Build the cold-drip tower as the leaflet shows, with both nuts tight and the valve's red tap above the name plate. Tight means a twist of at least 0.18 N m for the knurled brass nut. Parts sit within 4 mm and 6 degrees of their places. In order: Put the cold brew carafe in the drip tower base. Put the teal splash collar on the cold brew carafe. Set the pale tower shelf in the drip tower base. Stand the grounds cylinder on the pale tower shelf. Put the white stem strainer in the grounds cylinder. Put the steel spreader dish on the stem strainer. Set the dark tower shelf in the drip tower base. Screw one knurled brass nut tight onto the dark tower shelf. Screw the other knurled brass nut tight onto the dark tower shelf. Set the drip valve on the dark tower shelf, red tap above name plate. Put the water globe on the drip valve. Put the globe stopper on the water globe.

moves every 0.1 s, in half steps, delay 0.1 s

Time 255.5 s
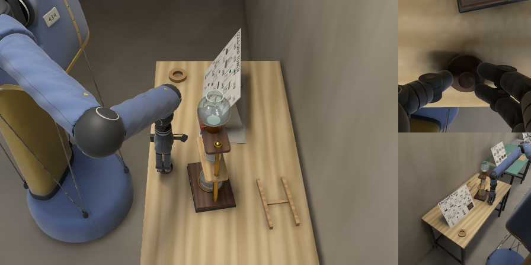C549 R467844513499600500494500400028t500474677i515525678m485524678e438699427

Rt500505500i500495500m500494500
Rt500505500i500495500m500494500
Rt500505500i500495500m500494500
Rt500505500i500495500m500494500
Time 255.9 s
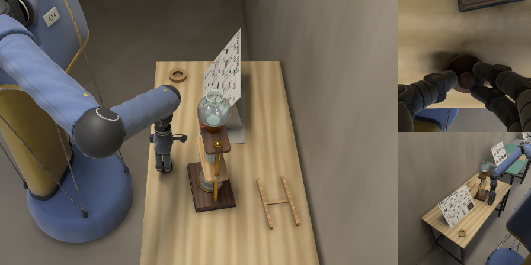C549 R467844513500600500494500400014t500481677i515518678m485517679e438700427

Rt500501500i500495500m500499500
Ri500494500
Rt500505498i500497499m500495498
Rt500509497i500496498m500492497
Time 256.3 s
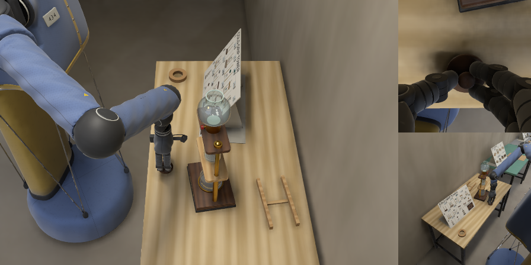C549 R467844513500600500494500400012t500481677i515515679m485516679e438700427

hold
Rt500509497i500495498
hold
Ri500495498
R499492502
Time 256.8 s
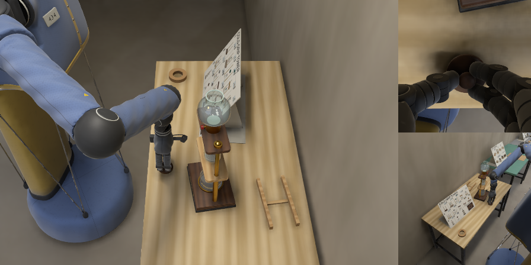C549 R467844513500600500494500400010t500483677i515515678m485515679e438700427

R499468502
R500440500e489456492
R501412498e481438486
R500394497e473434482
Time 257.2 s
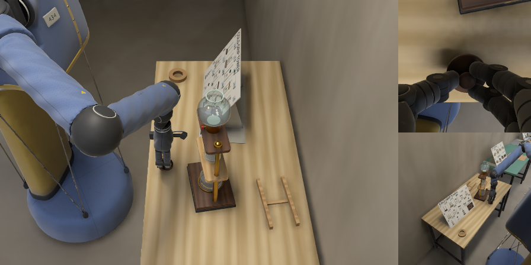C549 R467838513500600500494500400010t500483677i515515678m485515679e437695426

R501388498t500509496i500494497m500492497e472428484
R501390498t500510496i500493497m500491497e471428486
R502388497t500511496e466428485
R501388496m500490497e466430489
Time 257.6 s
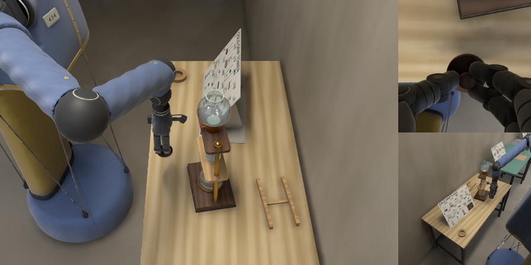C549 R467811512501600500494500400010t500483677i515515678m485515679e429675422

R505388494e464432491
R508388496e463436490
R514388495499502502500e463438492
R516390492499504502500e464440495
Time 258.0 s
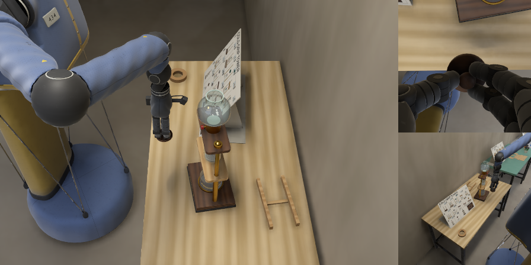C549 R469787510501600500494500400009t500483677i515515678m485515679e421660421

R522390491499504502500e466442499
R524390491499506502500e467446500
R530392490499506502500e470450503
R532394487499508502500e475452506
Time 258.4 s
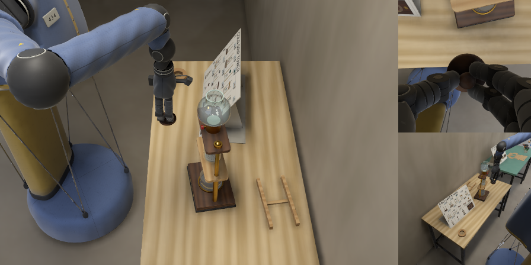C549 R473766508501600500490500400009t500483677i515515678m485515679e415650421

R537396488499508502500e480454510
R542398487500508500500e483458512
R545400487499510502500e490458517
R546400485499510502500e492452524
